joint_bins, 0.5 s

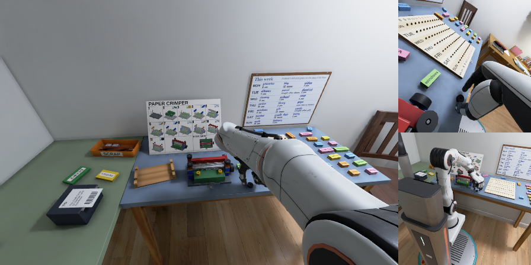R joints 0 -9 125 -63 84 82, 448 -131 34, 0 1 -100, -1 -100 -1, 21, tips 22 37 177, 21 96 178, 9 62 105, -14 57 94, -31 55 84. Torso joints 290. Base. Camera 29 147 577, 84 -9 -54, -11 -99 0

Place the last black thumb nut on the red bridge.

127 130 131 128 124 135 38 128 128 128 128 128 128 128 128 128 128 128 128 128 128 128 128 128 128 128
